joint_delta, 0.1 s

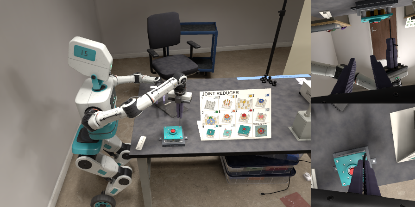R joints 119 19 -103 49 113 -106 -37, 573 -199 148, 0 1 -100, 92 -39 0, 3. L joints 66 41 -60 103 141 -38 118, 461 -54 162, 0 -100 0, 100 0 0, 36. Torso joints 211. Base. Camera 451 -1253 990, -2 82 -57, 100 -2 -6

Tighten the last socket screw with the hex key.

R494498514498485492213497 L501500500500500500501500 T499 B500500500
